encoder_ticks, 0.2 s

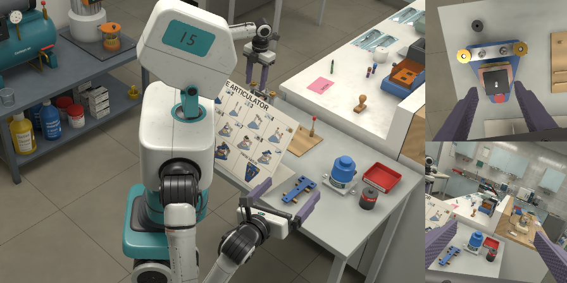R joints 5 40 54 136 -63 81 -28, 340 -254 1247, 59 80 -7, 79 -56 23, 128. L joints 109 93 -101 84 88 -98 -142, 343 616 991, -1 -1 -100, 73 -69 0, 60. Torso joints 388. Base. Camera 67 -1227 2218, 5 77 -64, 100 -2 5
2100,2499,2664,3596,1334,2973,1730,128,3283,3105,903,3006,3055,930,430,60,388,0,0,2048

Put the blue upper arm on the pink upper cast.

2100,2498,2664,3596,1334,2974,1730,128,3293,3096,925,3036,3052,907,468,38,388,0,0,2048
